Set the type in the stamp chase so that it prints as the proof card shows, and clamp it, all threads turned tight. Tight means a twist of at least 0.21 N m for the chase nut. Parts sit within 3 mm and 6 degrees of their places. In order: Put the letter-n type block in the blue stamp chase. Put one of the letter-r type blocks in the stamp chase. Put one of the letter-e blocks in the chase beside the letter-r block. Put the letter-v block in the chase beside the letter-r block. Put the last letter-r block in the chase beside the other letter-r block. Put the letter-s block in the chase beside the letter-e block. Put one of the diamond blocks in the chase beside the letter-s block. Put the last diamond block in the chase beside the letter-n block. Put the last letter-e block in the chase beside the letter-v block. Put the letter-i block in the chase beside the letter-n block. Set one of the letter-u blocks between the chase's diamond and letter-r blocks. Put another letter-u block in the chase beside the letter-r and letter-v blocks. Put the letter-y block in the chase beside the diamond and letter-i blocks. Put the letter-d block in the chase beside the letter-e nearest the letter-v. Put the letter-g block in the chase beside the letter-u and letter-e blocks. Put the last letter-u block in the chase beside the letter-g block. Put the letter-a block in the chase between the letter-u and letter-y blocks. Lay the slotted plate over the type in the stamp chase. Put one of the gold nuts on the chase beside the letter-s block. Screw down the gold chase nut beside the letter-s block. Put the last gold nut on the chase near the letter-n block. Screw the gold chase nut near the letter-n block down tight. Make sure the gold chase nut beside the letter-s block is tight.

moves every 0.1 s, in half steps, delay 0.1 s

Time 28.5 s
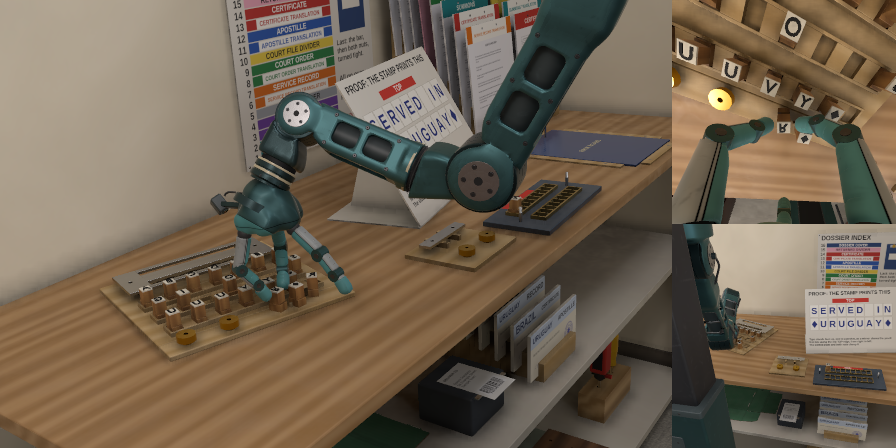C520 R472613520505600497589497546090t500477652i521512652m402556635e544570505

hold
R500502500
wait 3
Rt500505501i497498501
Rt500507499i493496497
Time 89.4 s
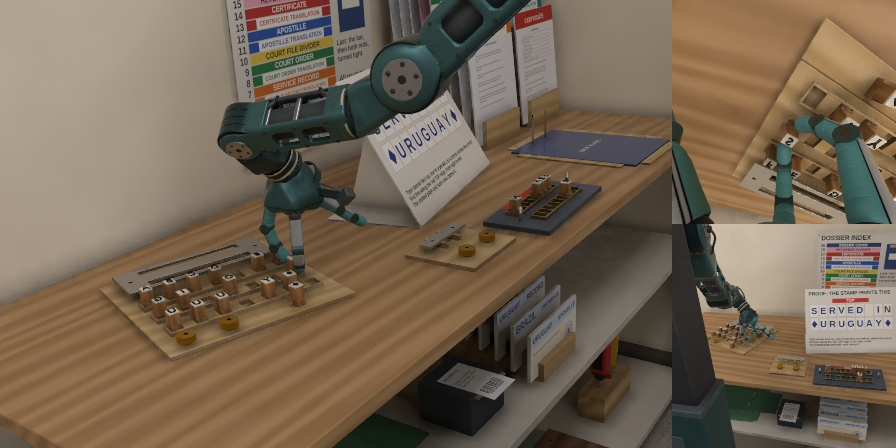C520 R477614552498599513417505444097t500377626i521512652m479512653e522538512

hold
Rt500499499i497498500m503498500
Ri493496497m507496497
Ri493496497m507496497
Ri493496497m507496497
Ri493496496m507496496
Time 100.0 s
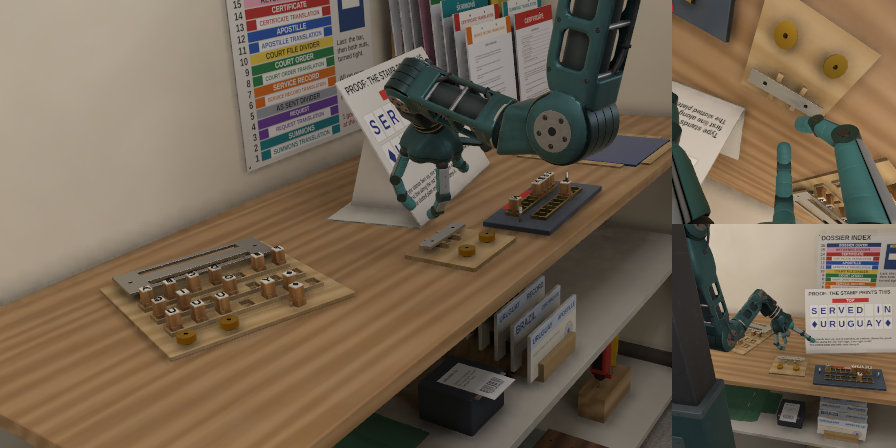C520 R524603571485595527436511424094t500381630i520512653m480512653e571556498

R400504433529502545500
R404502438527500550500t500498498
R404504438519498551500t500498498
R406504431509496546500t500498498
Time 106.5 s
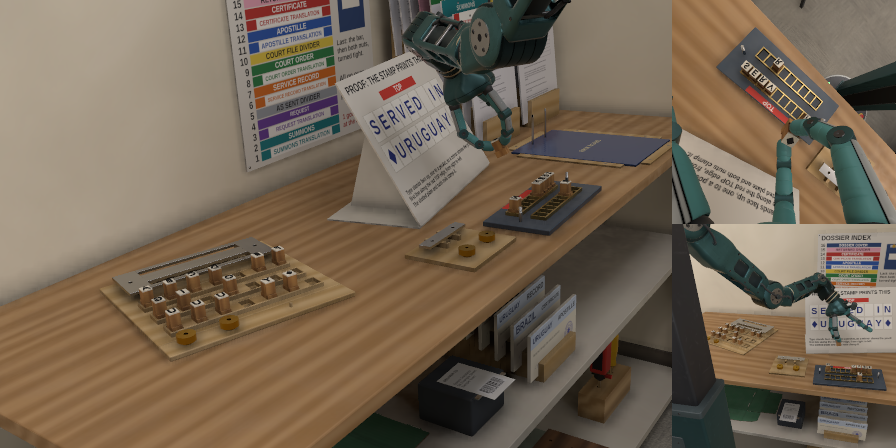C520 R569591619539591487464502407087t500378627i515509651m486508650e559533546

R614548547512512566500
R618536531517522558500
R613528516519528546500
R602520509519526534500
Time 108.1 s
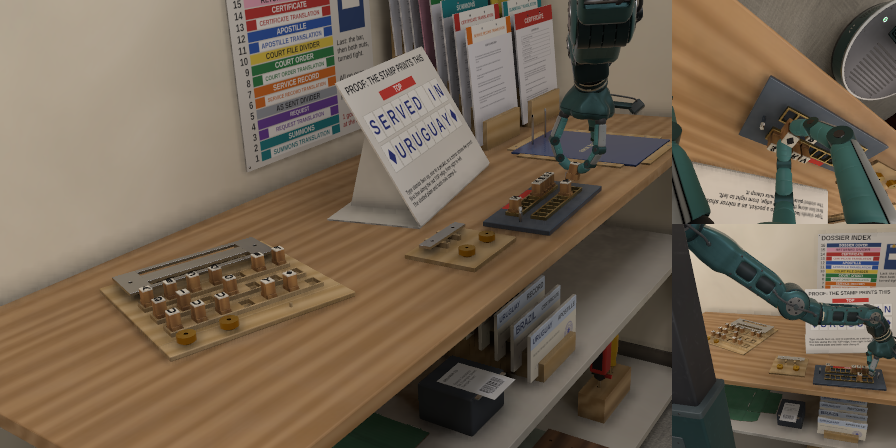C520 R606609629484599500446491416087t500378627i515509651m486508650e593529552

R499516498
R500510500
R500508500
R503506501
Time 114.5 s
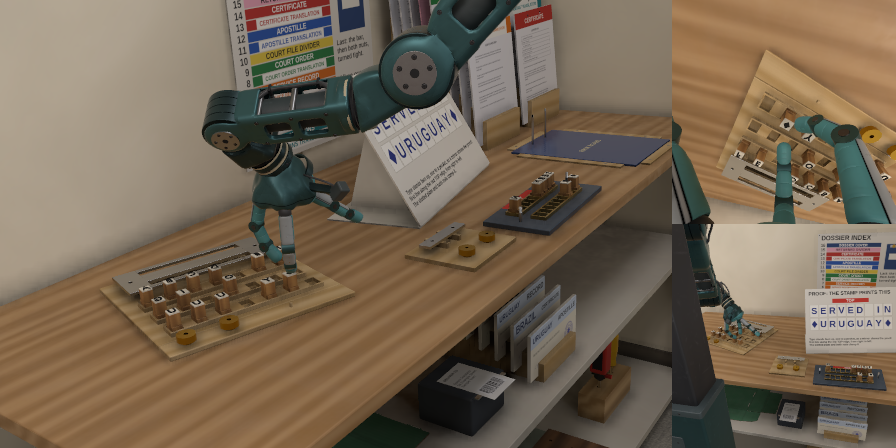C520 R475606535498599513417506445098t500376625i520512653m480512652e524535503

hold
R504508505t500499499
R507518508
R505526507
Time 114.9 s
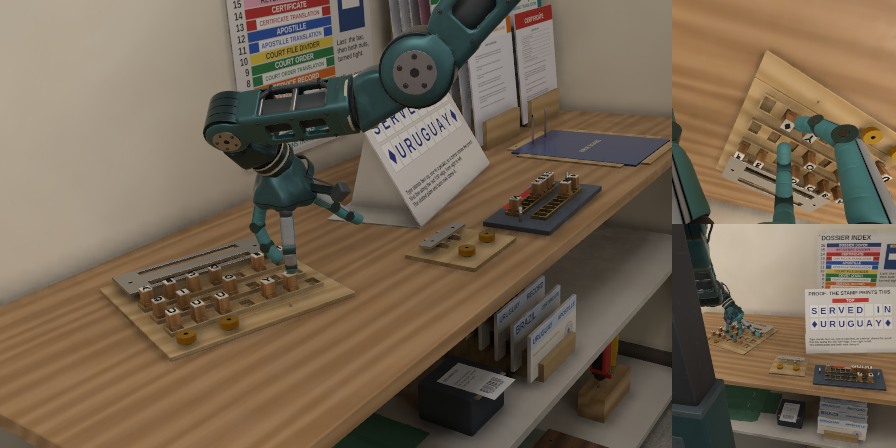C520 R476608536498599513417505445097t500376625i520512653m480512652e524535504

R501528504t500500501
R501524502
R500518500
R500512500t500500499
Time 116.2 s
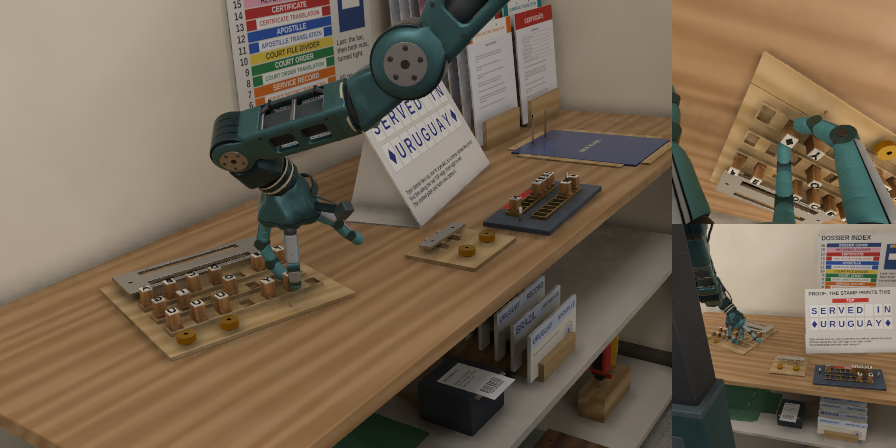C520 R476614536498599512417505444089t500382631i518510652m482510652e522532505

Ri493496496m507496496
Rt500498498
hold
Rt500498498i494497497
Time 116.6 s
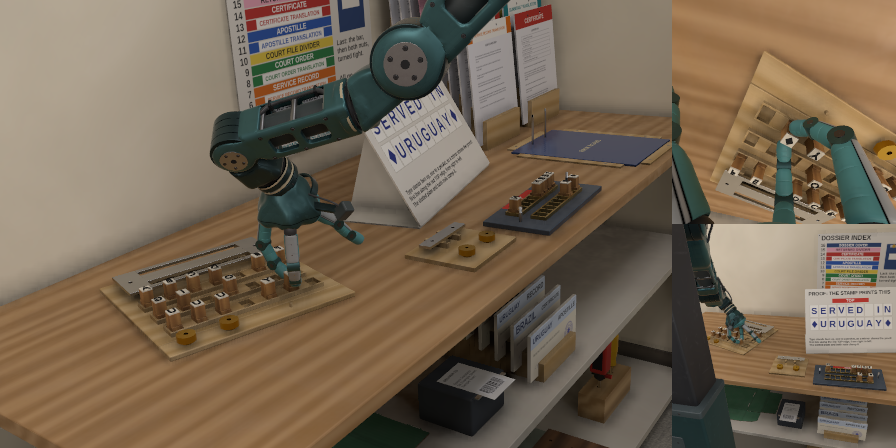C520 R476614536498599512417505444084t500382631i514508650m486508650e522532505

Rt500498498
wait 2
R500476500
R501454504
R510444526500498500500
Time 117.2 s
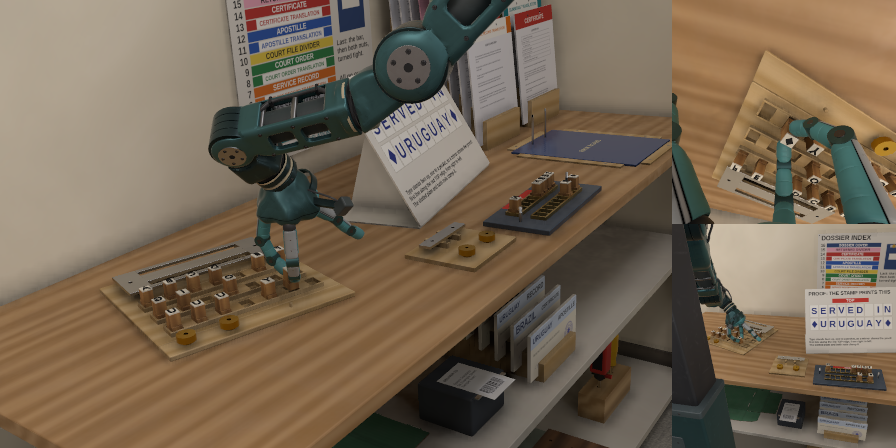C520 R476611536498599513417505444085t500380629i514508650m486508650e523533504

R521446552501496497500
R544464571501496497500
R565484578501494497500
R584498576500492496500
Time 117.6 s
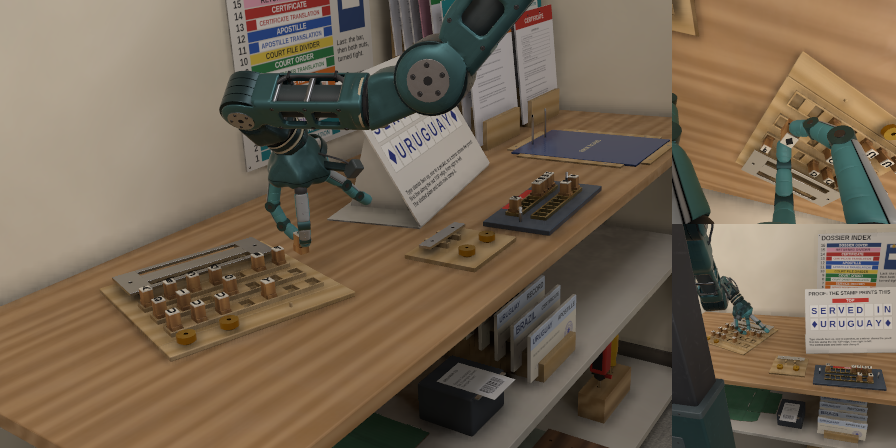C520 R482602547498599513418506442085t500380629i514508650m486508650e529538507

R587500568500492496500
R593500561502492495500
R596500556502490495500
R598500551502490495500
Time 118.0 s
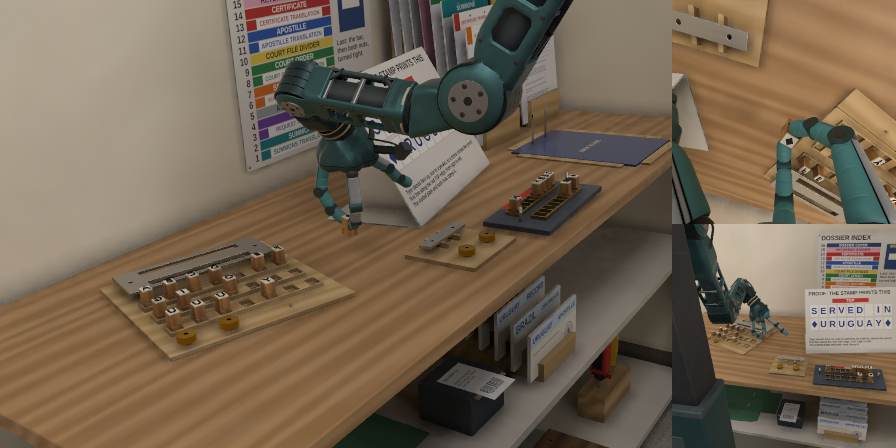C520 R501601561501599513423509437085t500380629i514508650m486508650e543546510

R601500548502490495500
R602500543502490495500
R603500541500490496500
R605500540500490494500
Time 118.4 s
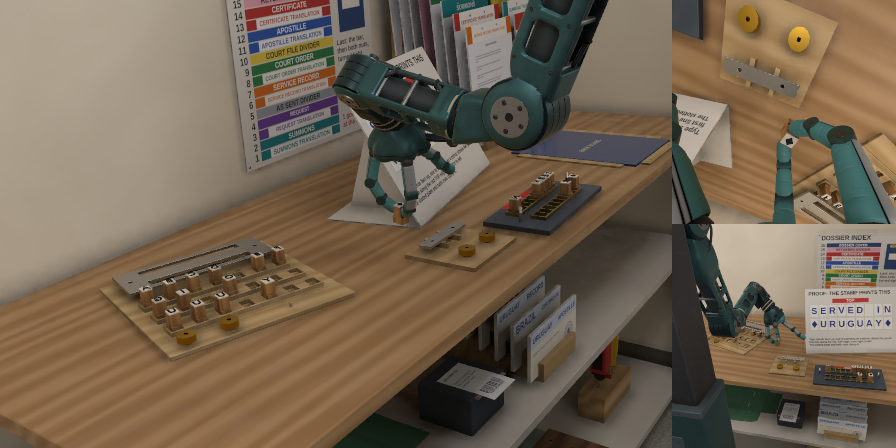C520 R523601570503599514428511432085t500380629i514508650m486508650e557552508

R602498539502490493500
R603500541502490493500
R603500541502490495500
R601500541502490495500
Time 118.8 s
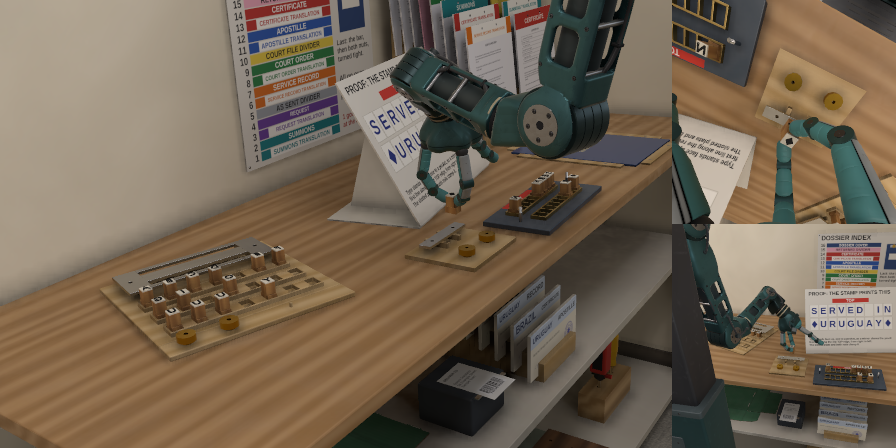C520 R545601578505599513434514426085t500380629i514508650m486508650e568555505

R600498544502492495500
R601500548500492496500
R597500549500492496500
R588504546502494495500
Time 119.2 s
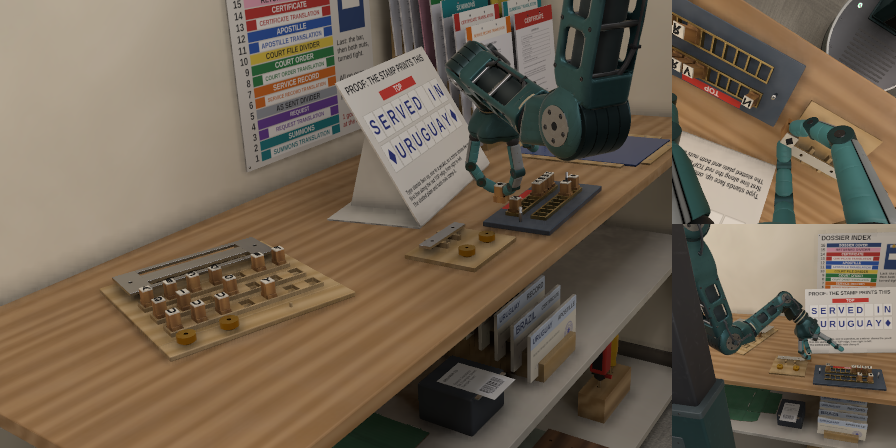C520 R566601587507599514439515422085t500380629i514508650m486508650e574556504

R573506541502496495500
R557512532501496497500
R538514522
R521512511
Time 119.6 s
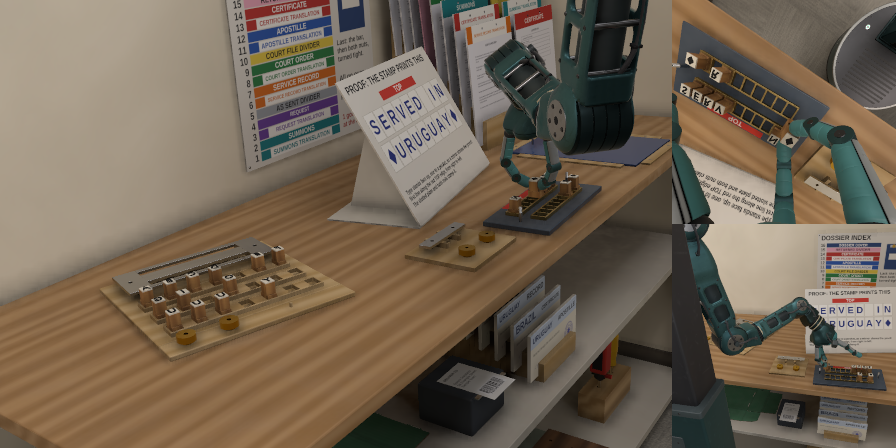C520 R581603594509599514442517420085t500380629i514508650m486508650e577555507

hold
R500500500501500497500
hold
hold
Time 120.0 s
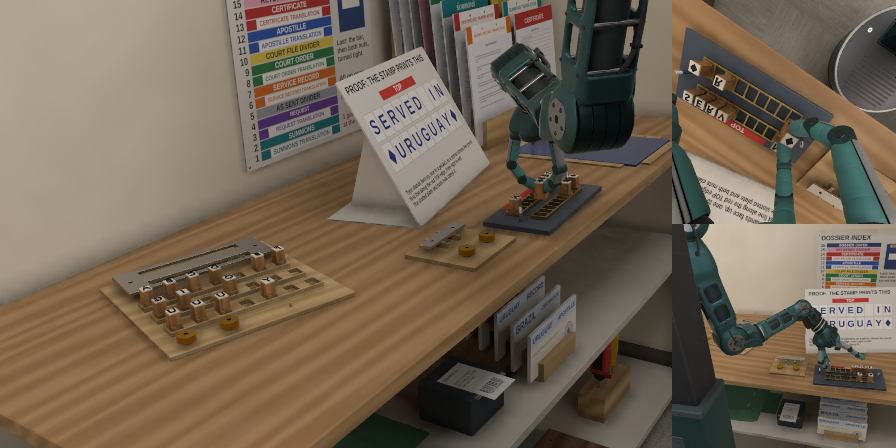C520 R582604595510598515443518420085t500380629i514508650m486508650e577555507

R496508501493496492500
R494516500487494483500
R494524502491494486500
R496528501
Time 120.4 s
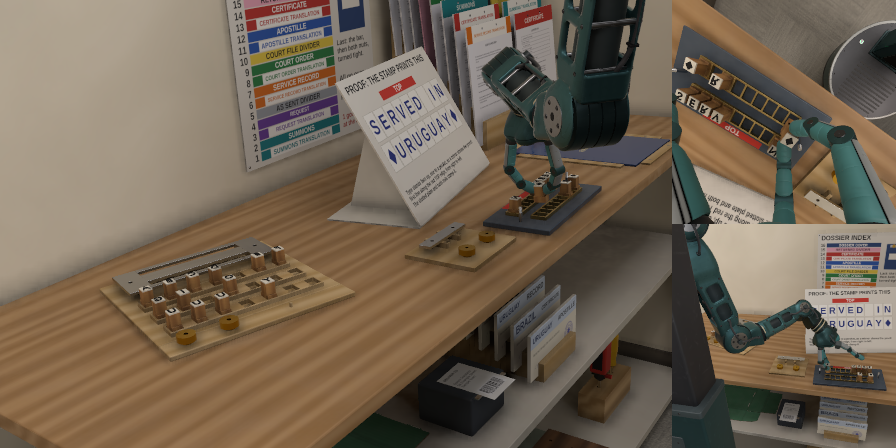C520 R582606595516598510446517418085t500380629i514508650m486508650e576555510

R500522500
R499516498500500500500
R500512500
R500508500
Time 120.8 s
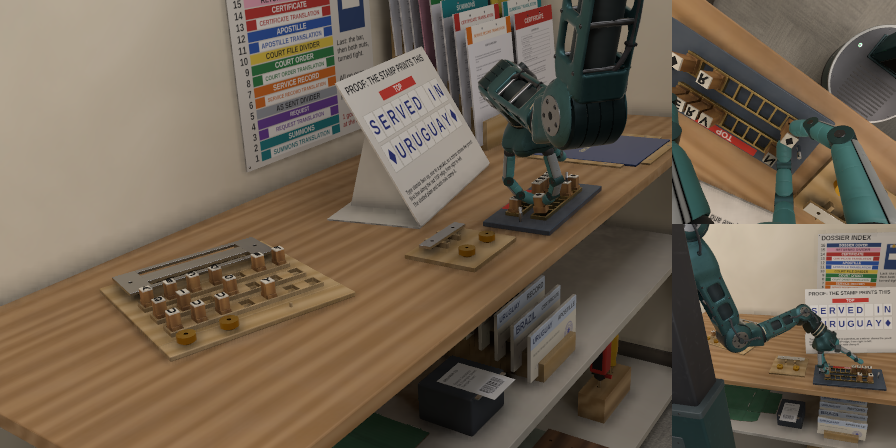C520 R582611595517598509447517417085t500380629i514508650m486508650e576554511

R498504501
R497502499
R496500500
R497502499
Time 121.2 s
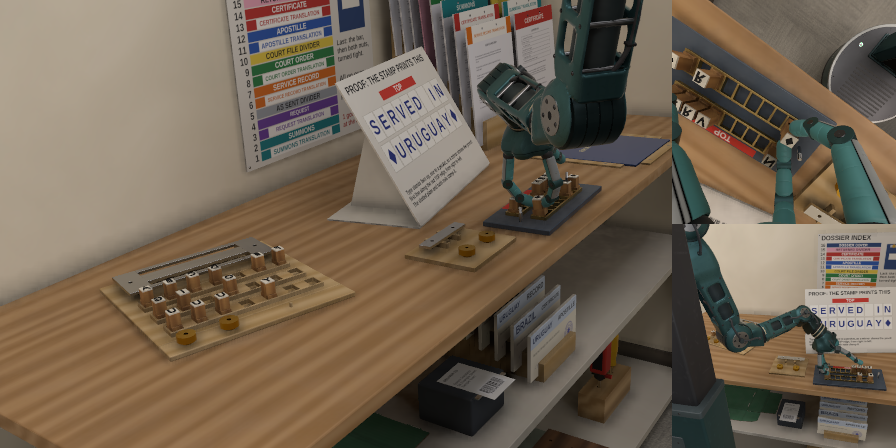C520 R581612595517598509447517417085t500380629i514508650m486508650e576554511

R499504498499500503500
R502506499498500507500
R505506502497500514500
R510508503495500521500
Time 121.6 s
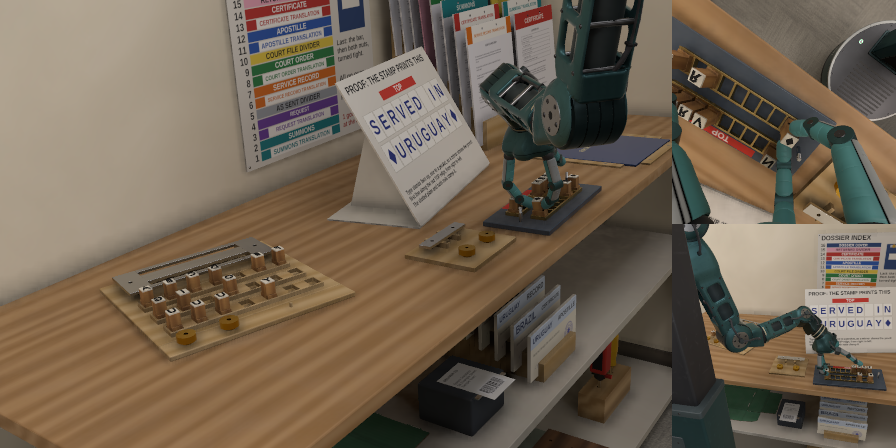C520 R581613595514599508446514417085t500380629i514508650m486508650e576554511

R510506503495500521500
R507504502497500516500
R503502501499500509500
hold
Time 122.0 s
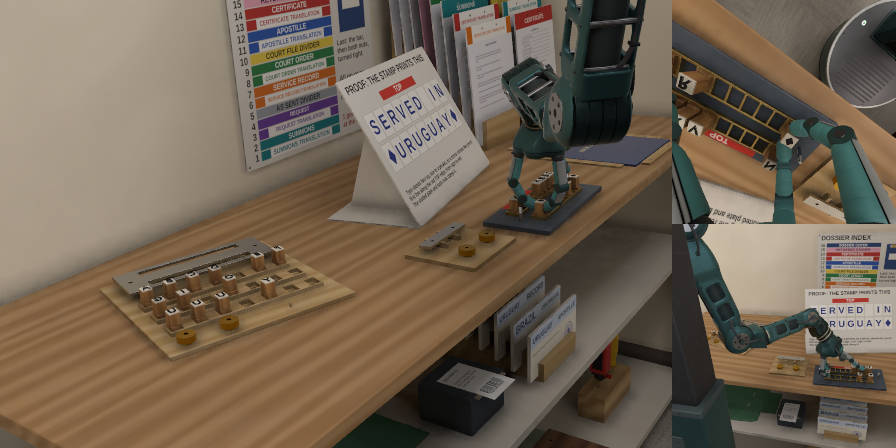C520 R583614595501600506445505417085t500380629i514508650m486508649e578554512

hold
Rt500498498i503502499m497502499
hold
Rt500498498
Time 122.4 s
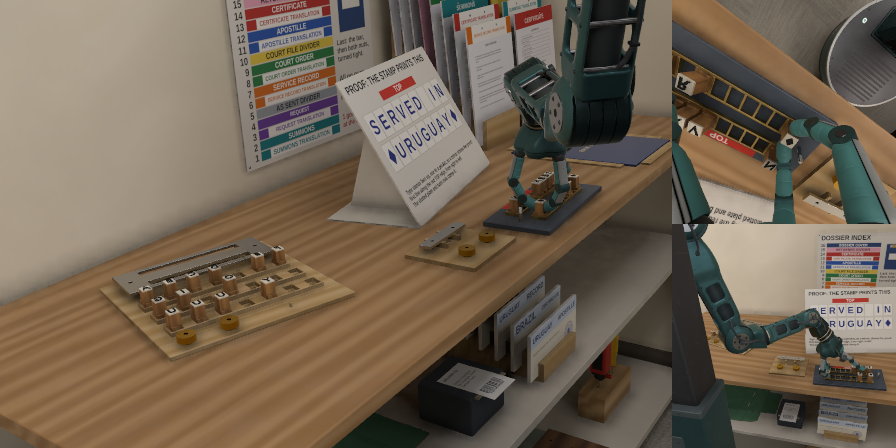C520 R583614595500600506445505417089t500378627i516509649m484509649e578554512

Rt500498497i503502499m497502499
Rt500498498i504503502m494503502
Ri502501502m497502502
Rt500499499i500500501m500500501
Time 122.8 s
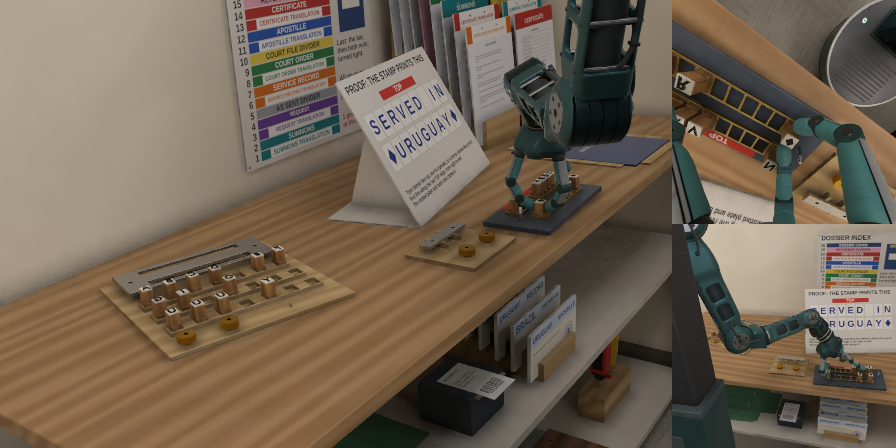C520 R583614595500600506445505417096t500376625i520511650m480511649e578554512

Rt500501501i500500501m502499501
Rt500501501i500500501
hold
Rt500499499i500500501m499500501
Rm499501502
R500496500
R500474500t500500501
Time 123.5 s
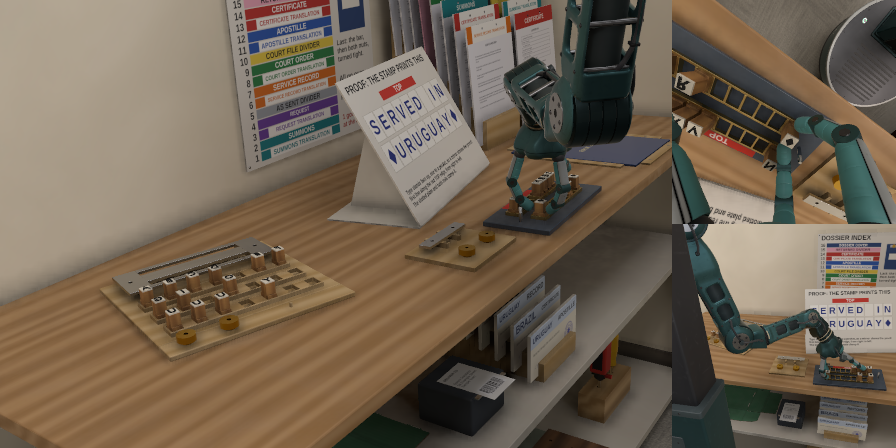C520 R583614595500600506445505417097t500376625i520512652m480512652e578554512

R494454500
R463450503494498500500
R428456508490494502500
R404466510488494502500
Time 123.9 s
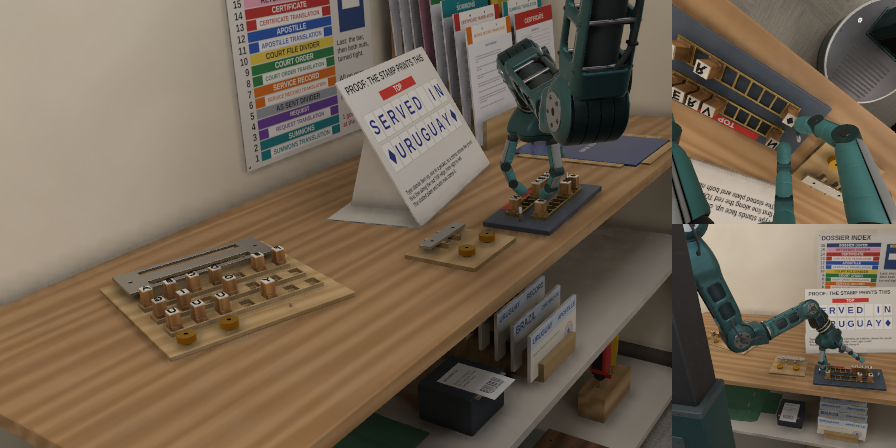C520 R578605596500600503446503416097t500377626i520512652m480512653e578554513

R396476507487496505500
R394480501489498504500
R394480497491500503500
R394480490491502503500
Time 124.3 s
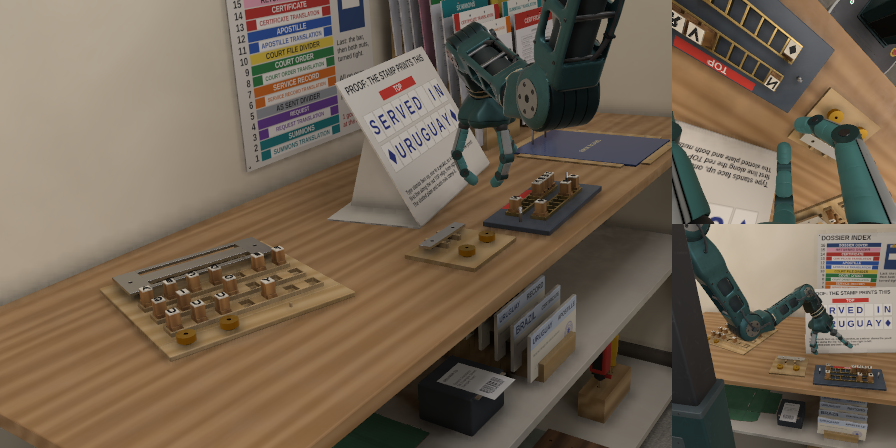C520 R556600597497600496448495415097t500377626i520512652m480512653e570550522

R393478489493504503500
R394478484494506502500
R397478481494506502500
R397478475496508501500
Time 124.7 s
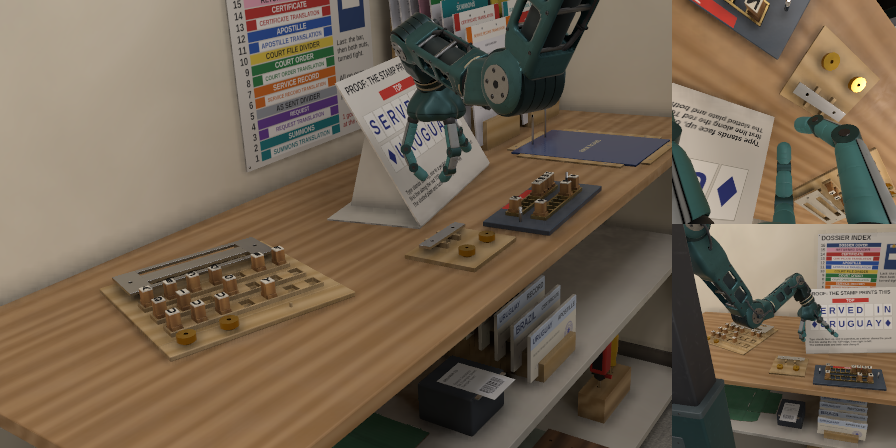C520 R531595594496599491445490417097t500377626i520512652m480512653e557544529

R398478472498510501500
R398478468501512502500t500499499
R401476464501512502500
R402476460503512501500
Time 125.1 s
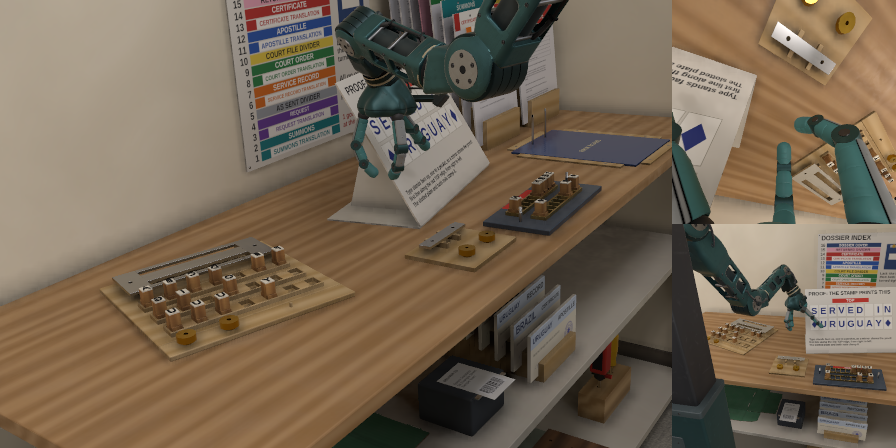C520 R512591589494599491439489421097t500376625i520512652m480512653e548540530

R405476457504514500500t500501501
R405476450506514500500
R408474447508514499500
R409472444511516500500t500499499
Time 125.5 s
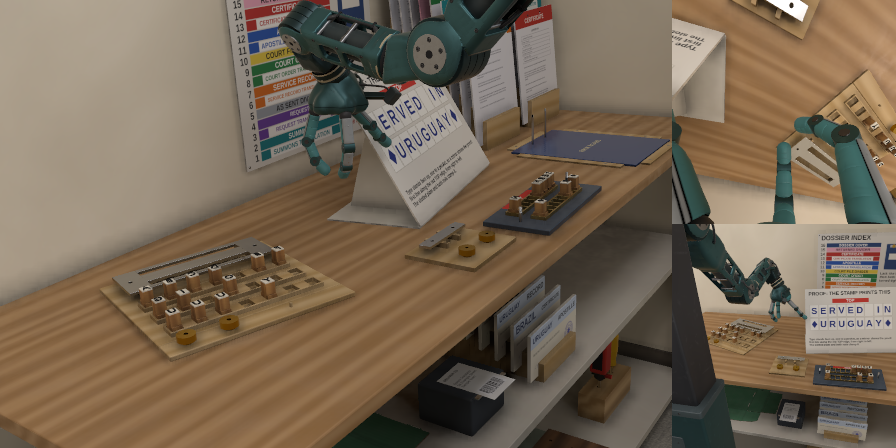C520 R490585579494600496431493428096t500377626i520512652m480512653e533532528

R412472441513518501500
R417472437513518501500
R420474434516518503500t500500501
R429476437516516503500
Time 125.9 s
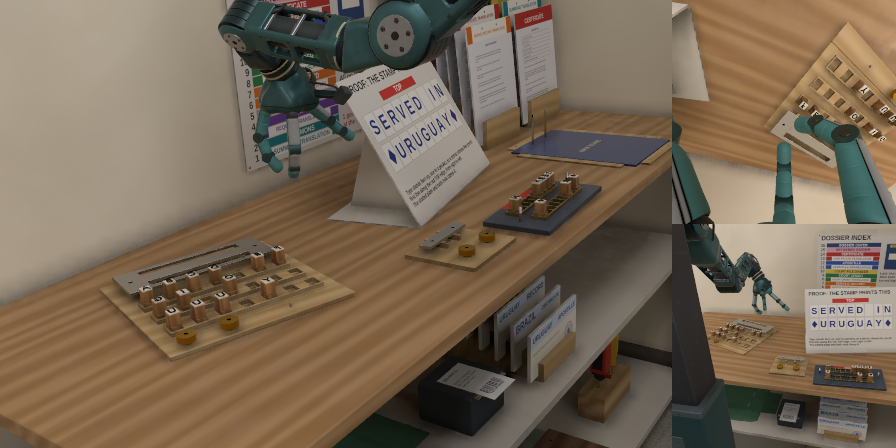C520 R472580567494599508422500438097t500377626i520512652m480512653e520524521

R440478441516514503500
R455484453514512503500
R468492465512510504500t500499499
R484498480
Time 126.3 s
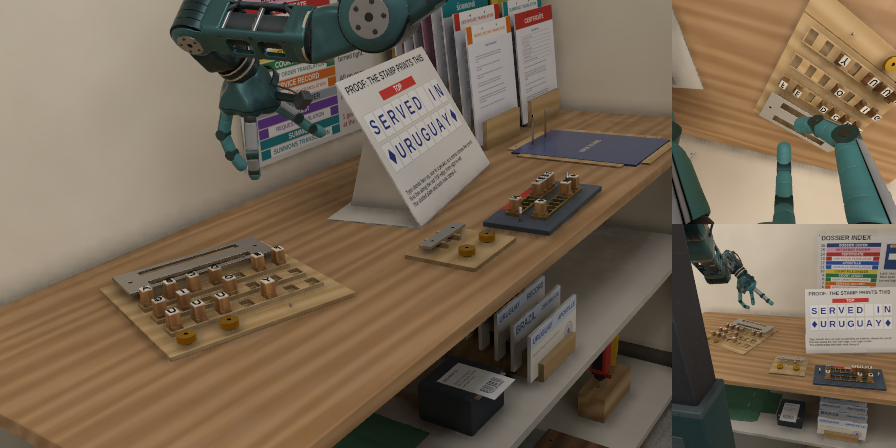C520 R462576558493598518417505445097t500377626i520512652m480512653e513519515

hold
Rt500501501
hold
Rt500500501
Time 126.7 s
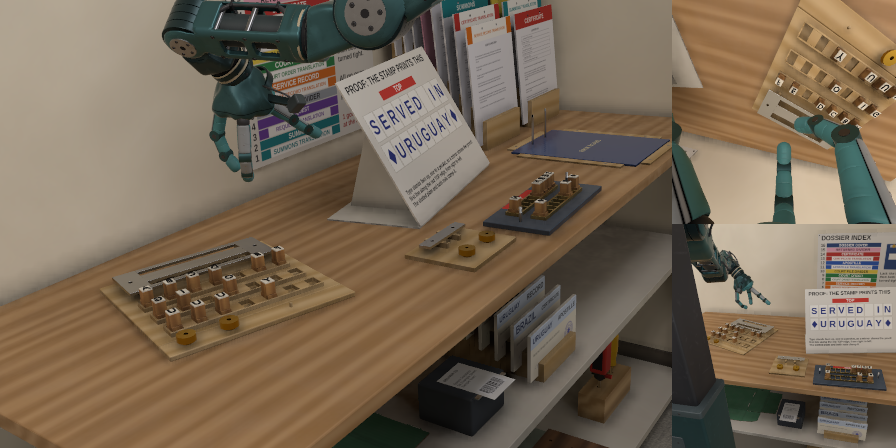C520 R460576556493598520416505446097t500377626i520512652m480512653e512518514

R500508500t500499499e500508500
R500522500e500522500
R500536500e500536500
R500546500t500501501e500540500
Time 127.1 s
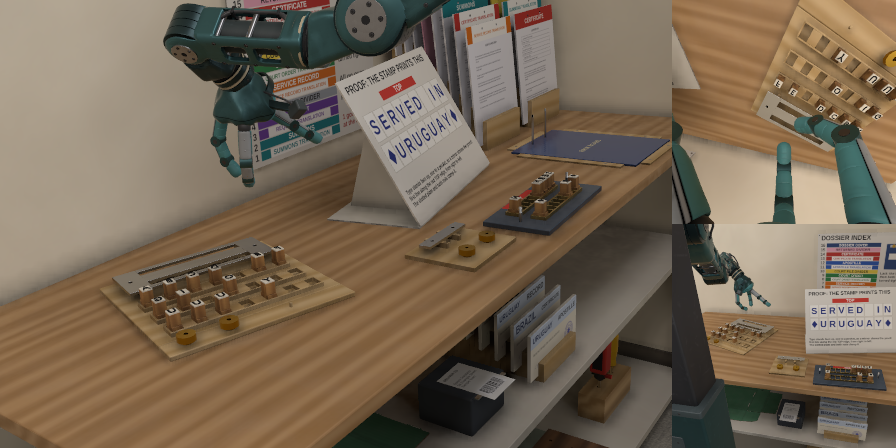C520 R460579556493598520416505446097t500376625i520512652m480512653e512520514

R500550500t500501501e498538501
R500546500e498536501
R500538500t500499499e498538501
R500536500e500540500
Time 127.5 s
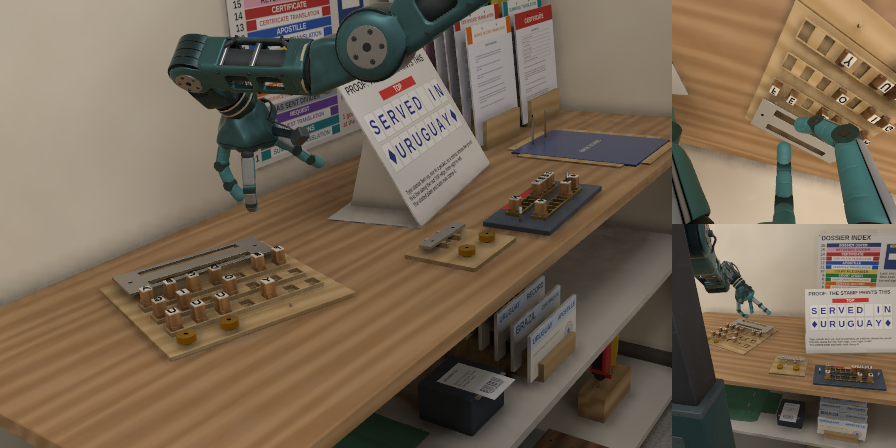C520 R460589556493598520416505446096t500377626i520512652m480512653e512528514

R500540500e500540500
R500540500t500500501e500540500
R498538501e500540500
R500540500e500542500
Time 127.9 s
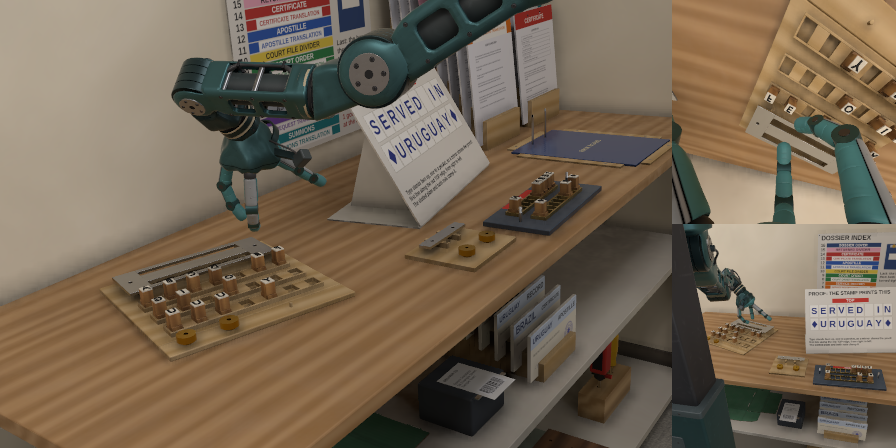C520 R460597556493598520416505446097t500377626i520512652m480512653e512536514

R500542500e500542500
R500538500e500544500
R500526500e500542500
R500512500e500524500
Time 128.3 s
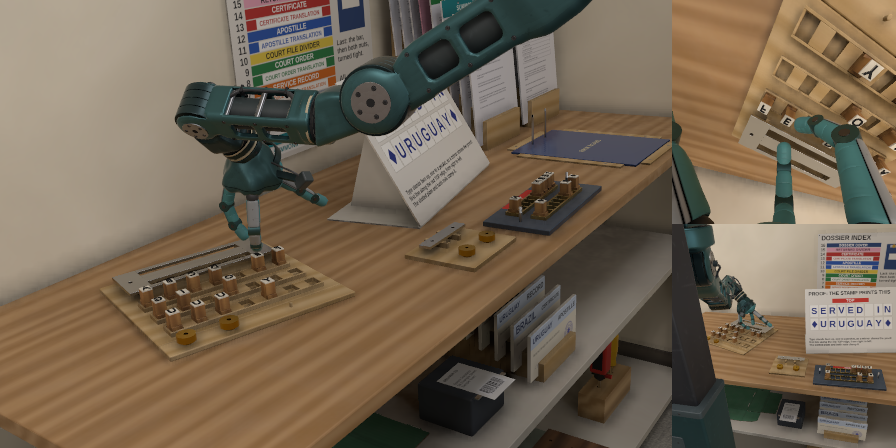C520 R460606556493598520416505446097t500377626i520512652m480512653e512545514

hold
hold
hold
hold
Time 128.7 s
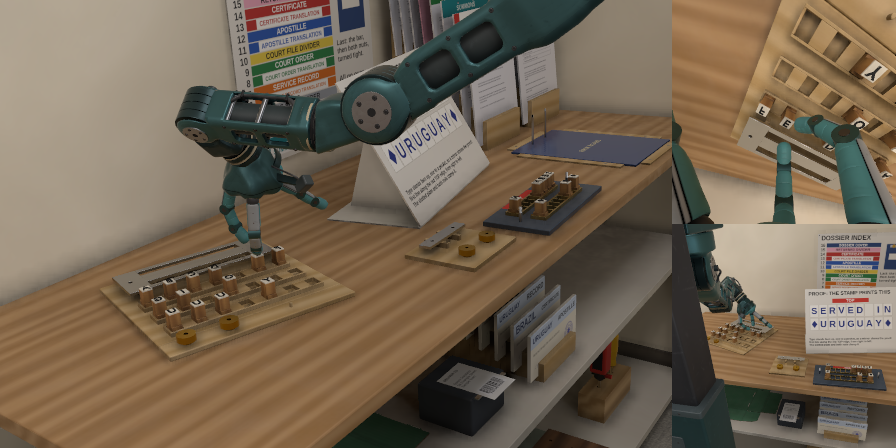C520 R460606556493598520416505446097t500377626i520512652m480512653e512548514

R507510506
R511518511502498499500t500499499
R510526509
R503528503
R500526500t500501501
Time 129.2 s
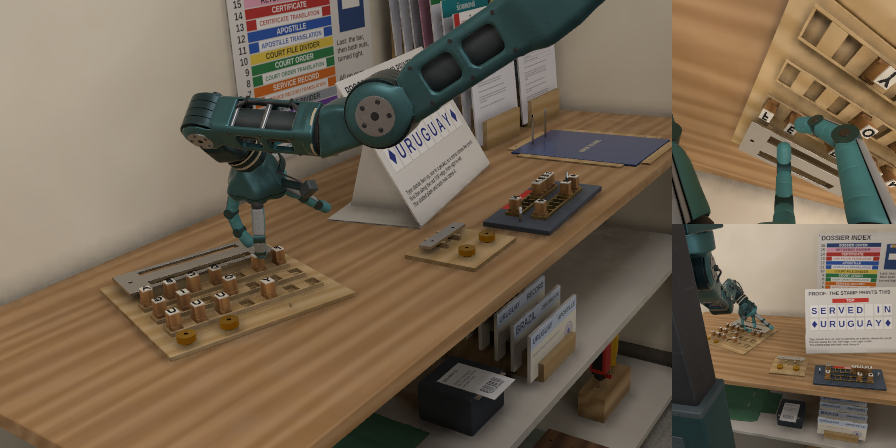C520 R462609558493598521417506445097t500376625i520512652m480512653e513549514

R497520499
R500512500t500500501
R500506500t500499499
hold
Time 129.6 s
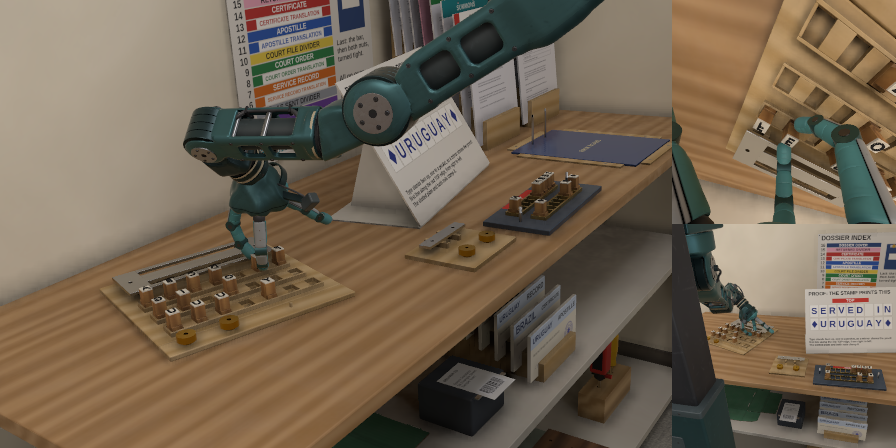C520 R462614558493598521417506445096t500377626i520512652m480512653e512548514

hold
Rt500500501i497498500m503498500
Rt500501501i493496497m507496497
Rm507496497
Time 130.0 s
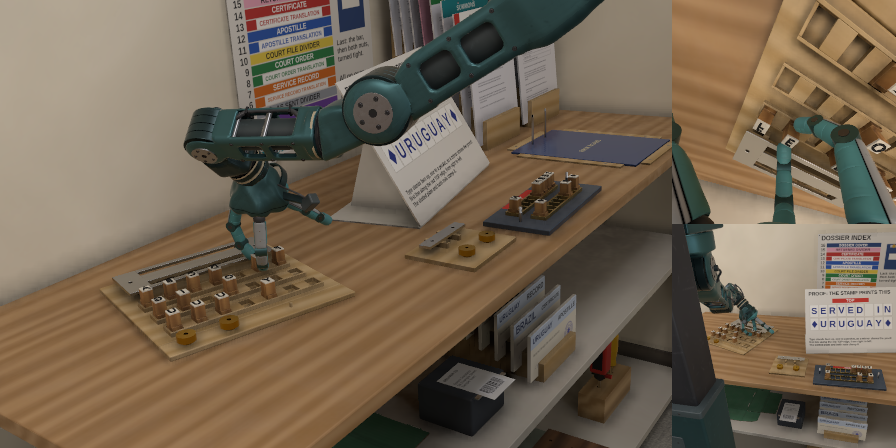C520 R462614558493598521417506445093t500379628i519511652m481511653e512548514

Rt500499499i493496497m507496497
Rt500501501i493496497m507496497
hold
hold
